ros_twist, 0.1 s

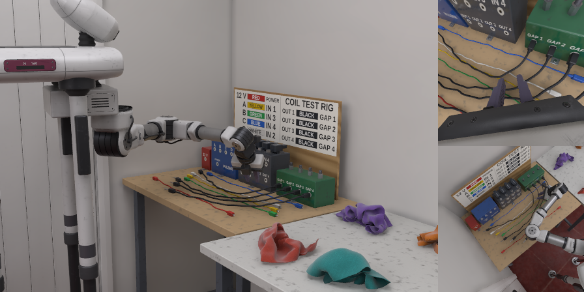R 762 34 93, 42 48 -77, 75 -67 0, 26. Base. Camera -157 -1826 617, 38 90 -19, 92 -39 0

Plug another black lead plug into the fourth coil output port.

twist: {linear: {x: -0.145, y: 0.139, z: -0.007}, angular: {x: 0.02, y: 0.08, z: 0.73}}
gripper: {position: 0.026}
cmd_vel: {linear: {x: 0.000, y: 0.000}, angular: {z: 0.00}}
